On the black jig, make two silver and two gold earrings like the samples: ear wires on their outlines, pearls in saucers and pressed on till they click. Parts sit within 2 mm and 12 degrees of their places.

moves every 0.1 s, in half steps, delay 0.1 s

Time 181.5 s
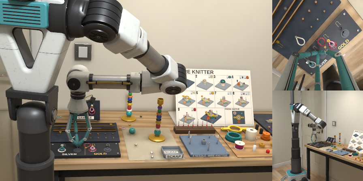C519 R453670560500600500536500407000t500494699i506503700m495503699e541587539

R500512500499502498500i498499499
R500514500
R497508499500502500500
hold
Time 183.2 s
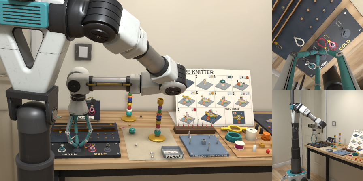C519 R453672560500600500535500406010t500488699i510505699m490505699e540587538

R511458507504502495500t500493500i507504500m493504500
R527454514508504490500
R546462526515506486500
R557472533520506483500
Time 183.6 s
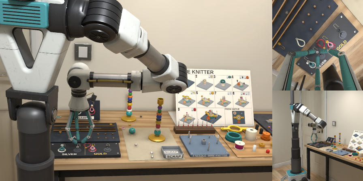C519 R455667561502600502534501406023t500482699i515509699m485509699e541585539

R553490531519506484500
R542502524515504486500
R523506514
R510504506504502495500
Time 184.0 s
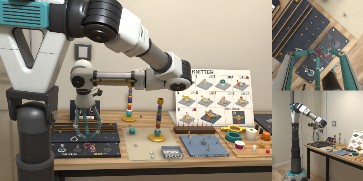C519 R464664567510599511532508405025t500481699i517510700m483509699e544583538

hold
hold
hold
hold
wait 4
